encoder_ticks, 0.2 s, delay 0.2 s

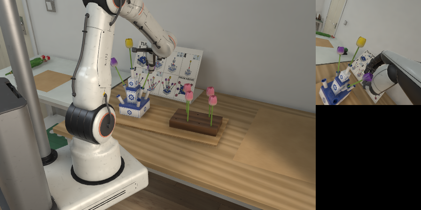R joints -23 14 117 88 38 -122, 563 395 283, 11 39 -91, 53 75 39, 27, tips 21 43 176, 33 88 177, 8 93 178, -15 61 79, -31 59 72. Torso joints 581. Base. Camera -253 -751 850, 52 70 -49, 79 -61 -2
1782,2204,3381,3047,2486,658,27,21,43,176,33,88,177,8,93,178,-15,61,79,-31,59,72,581,0,0,2048

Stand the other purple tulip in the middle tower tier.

1782,2204,3382,3049,2486,655,34,22,39,176,33,93,177,9,97,178,-14,60,79,-31,59,73,581,0,0,2048
